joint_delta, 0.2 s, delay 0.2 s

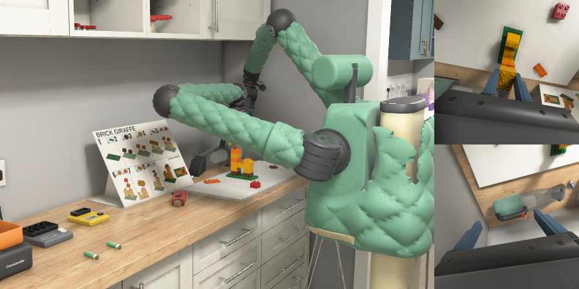R joints 147 -12 137 102 45 66 125, 732 -468 259, 11 14 -98, -1 99 14, 110. L joints 107 12 -91 104 106 -88 90, 615 -188 169, 0 0 -100, 3 100 0, 30. Torso joints 563. Camera -544 1833 576, 52 -84 -18, -85 -53 0

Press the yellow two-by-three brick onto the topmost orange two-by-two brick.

R500501500500500500500500 L498499499500498502500492
